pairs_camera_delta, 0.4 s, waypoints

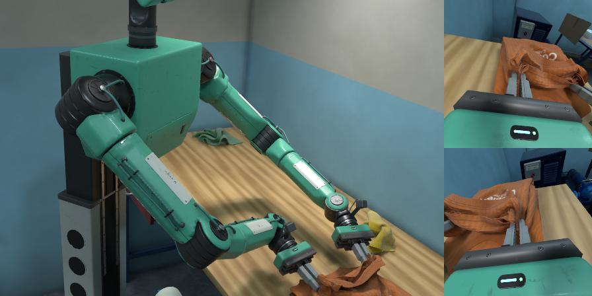R 255 366 1353, 55 62 -55, -80 21 -56, 8. L 412 325 1427, 27 66 -70, -94 2 -35, 7. Base. Camera 1696, 6 -93 -37

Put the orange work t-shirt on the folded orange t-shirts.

R: position x=-2 y=+1 z=+4 rotation rx=-0.4 ry=-0.1 rz=+0.0 grip=-1 | L: position x=-2 y=+1 z=+4 rotation rx=+0.4 ry=-0.2 rz=+0.3 grip=-2 | base forward=+0 left=+0 turn_left=-0.1
